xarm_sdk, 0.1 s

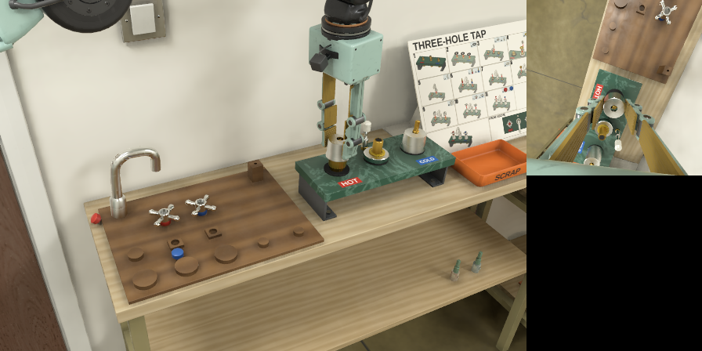R 1134 216 146, 5 1 -100, -19 98 0, 50. Camera 588 -576 720, 35 74 -57, 91 -42 1
arm.set_servo_cartesian([1134.0, 216.0, 145.9, -179.9, 3.0, -168.8])
arm.set_gripper_position(243)

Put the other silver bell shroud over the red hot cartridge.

arm.set_servo_cartesian([1134.0, 216.0, 140.9, -179.9, 3.2, -168.8])
arm.set_gripper_position(188)
